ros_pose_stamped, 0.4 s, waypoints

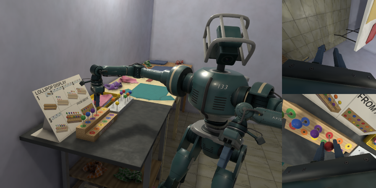R 344 -593 144, 0 0 -100, -36 -93 0, 25. L 409 217 182, 57 0 -82, 82 1 57, 28. Base. Camera 1122 424 659, -72 -62 -33, -67 74 7
right_pose: {position: {x: 0.3440, y: -0.5929, z: 0.1436}, orientation: {x: -0.983, y: 0.182, z: -0.001, w: 0.001}}
right_gripper: {position: 0.0252}
left_pose: {position: {x: 0.4095, y: 0.2167, z: 0.1815}, orientation: {x: 0.672, y: 0.677, z: 0.211, w: 0.214}}
left_gripper: {position: 0.0281}
base: {forward: 0.0000, left: 0.0000, turn_left: 0.000}

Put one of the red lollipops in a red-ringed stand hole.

right_pose: {position: {x: 0.3436, y: -0.5938, z: 0.1327}, orientation: {x: -0.984, y: 0.180, z: 0.000, w: -0.001}}
right_gripper: {position: 0.0203}
left_pose: {position: {x: 0.4094, y: 0.2167, z: 0.1817}, orientation: {x: 0.672, y: 0.678, z: 0.208, w: 0.212}}
